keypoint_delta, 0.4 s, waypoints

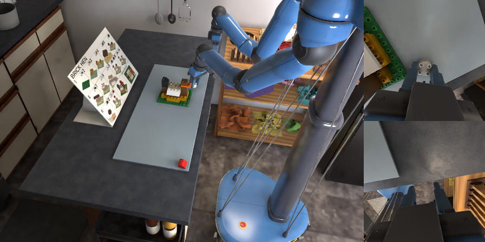R 203 910 1470, 0 100 0, 18 -1 98, 41. L 83 970 1253, -16 97 18, 76 0 65, 30. Base. Camera 1910, 1 71 71, 100 -2 0

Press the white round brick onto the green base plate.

R500500500 L500477499477499481523499520 B500500500
